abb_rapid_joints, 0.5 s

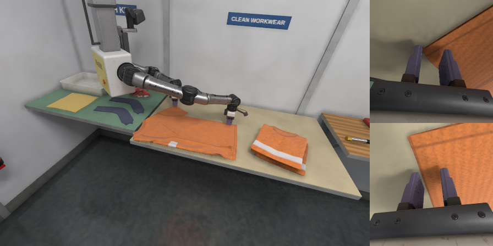R joints 71 52 -75 35 83 -79 34, 580 -644 831, 2 -2 -100, -79 -62 0, 30. L joints 66 -13 -87 79 65 -94 50, 396 -205 830, 0 0 -100, -64 -77 0, 30. Torso joints 281. Base. Camera -369 -1301 1555, 52 64 -57, 80 -60 5
T_ROB_R: MoveAbsJ [70.9,52.0,-75.3,34.7,83.1,-78.8,33.9], vmax, fine, tool0;
T_ROB_R: g_MoveTo 29.7;
T_ROB_L: MoveAbsJ [66.0,-12.7,-86.6,78.8,65.4,-93.5,50.1], vmax, fine, tool0;
T_ROB_L: g_MoveTo 30.3;
Set_torso [280.9];
Set_base [0.0,0.0,0.0];

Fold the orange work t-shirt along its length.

T_ROB_R: MoveAbsJ [69.2,50.6,-74.7,32.0,83.2,-77.1,32.4], vmax, fine, tool0;
T_ROB_L: MoveAbsJ [64.6,-12.5,-87.6,77.9,64.4,-92.1,49.4], vmax, fine, tool0;
